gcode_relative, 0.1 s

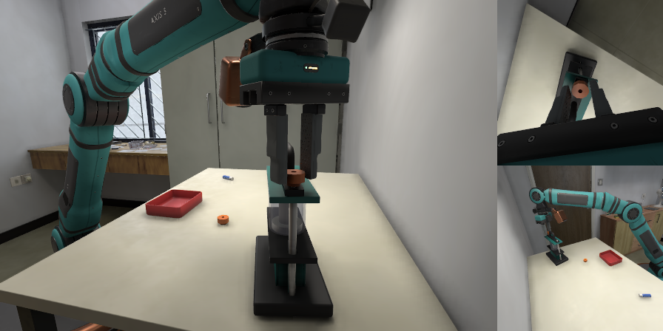R 904 -282 1021, 0 0 -100, -66 -75 0, 31. Camera 961 -565 1090, -36 91 -22, 93 36 -2

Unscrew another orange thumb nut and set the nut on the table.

G91 G1 X0.4 Y0.0 Z0.4 A0.0 B0.1 C-12.0 S30.4
